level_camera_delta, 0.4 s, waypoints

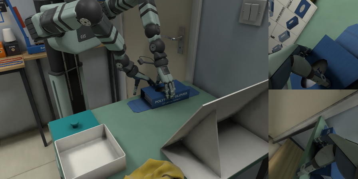R 32 506 894, 7 98 -16, 95 -2 31, 81, tips 13 -11 103, 17 89 104, 3 90 105, -10 90 102. L 113 462 813, -6 99 15, -45 -17 88, 81, tips 13 10 103, 18 -89 104, 3 -89 105, -10 -90 103. Base. Camera 516, -2 48 88, 100 4 0

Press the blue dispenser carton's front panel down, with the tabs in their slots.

R503500499500502500500t500500500i500500500m500500500r498501500 L499503501t501500501i500502501m500500500r500500500 B500500500
